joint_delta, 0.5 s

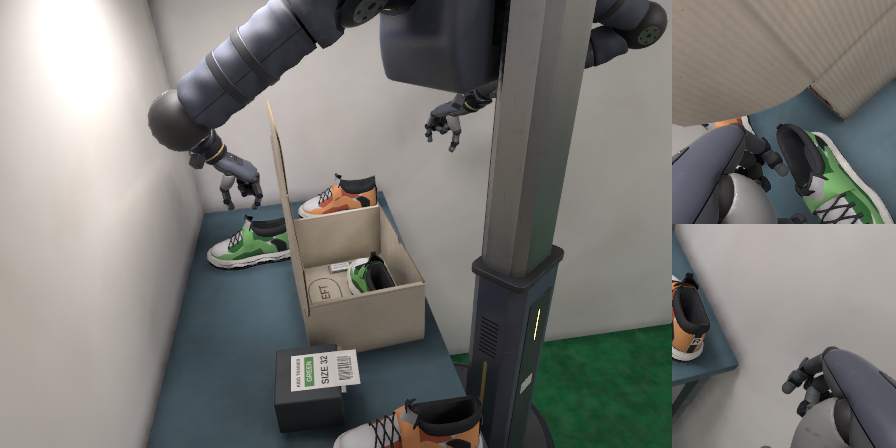R joints -47 46 -15 133 -24 -44 63, 270 -261 192, 14 0 -99, 99 0 14, 37, tips 15 11 124, 15 83 125, 6 44 74, -10 40 66, -21 39 59. L joints 43 45 -67 76 92 -71 -107, 466 251 156, 16 6 -98, 55 82 14, 25, tips 15 -19 124, 15 -74 125, 6 -44 74, -10 -40 66, -21 -39 60. Torso joints 931. Base. Camera -476 743 718, 66 -54 -53, -67 -74 -8

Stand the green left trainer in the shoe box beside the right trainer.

R500500500500500500500501i500500500m500500499r500500500l500500500 L474455499415492529448501t500500500i500500500m500500499r500500499l500500500 B500500500
